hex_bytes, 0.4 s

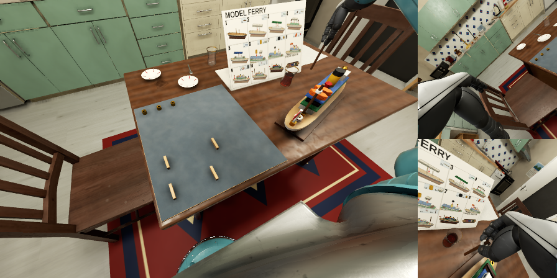R 411 215 579, -1 100 0, 42 0 91, 8, tips 15 35 124, 24 57 125, 6 59 124. L -464 40 15, 0 100 0, 43 0 -90, 96, tips 15 12 123, 21 -106 124, 4 -106 125. Base. Head -26 54. Camera 440, 0 81 58, 100 0 0

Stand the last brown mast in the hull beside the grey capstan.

3979D87837F77EBA0EFFF7F58187FC800800800800800800800800800800800800000800800800800800800800800800800800800800800
